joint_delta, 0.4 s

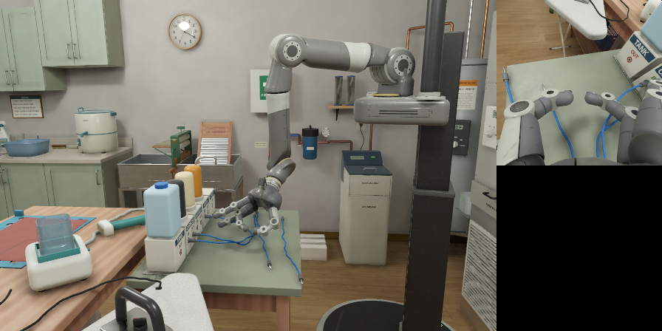R joints -37 76 -7 108 -27 -70 103, 433 413 817, 12 78 -62, 99 -7 10, 18, tips 0 -22 158, 30 122 160, 0 19 160, -30 123 159. Torso joints 943. Camera -16 1428 1276, 40 -89 -21, -92 -40 -2

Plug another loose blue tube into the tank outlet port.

R452503441465344515535499t500501500i500504496m500499499r500502498
